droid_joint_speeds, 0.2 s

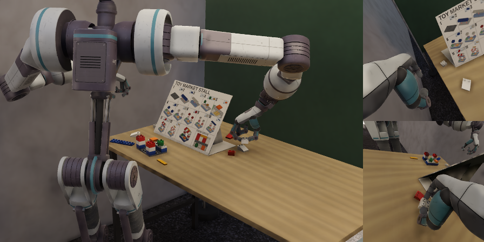R joints 84 83 -102 94 126 -60 -95, 443 -519 63, -12 -3 -99, 3 100 -3, 13, tips 25 34 133, 26 81 135, 9 56 79. L joints 58 44 -45 101 64 -66 3, 703 163 172, -10 -7 -99, -77 63 3, 24, tips 24 -27 133, 25 -88 135, 9 -55 92. Torso joints 525. Base. Camera -1552 -538 826, 94 15 -32, 16 -99 0

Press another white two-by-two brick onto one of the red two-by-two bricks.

[-0.15, 0.31, 0.02, 0.58, -0.25, 0.07, -0.03, 1.00, 0.000, 0.000, 0.000, 0.000, 0.000, 0.000, 0.000, 0.000, 0.000, 0.00, 0.00, 0.00, 0.01, 0.00, 0.00, 0.00, 0.80, 0.000, 0.000, 0.000, 0.000, 0.000, 0.000, 0.000, 0.000, 0.000, 0.000, 0.000, 0.000, 0.00]
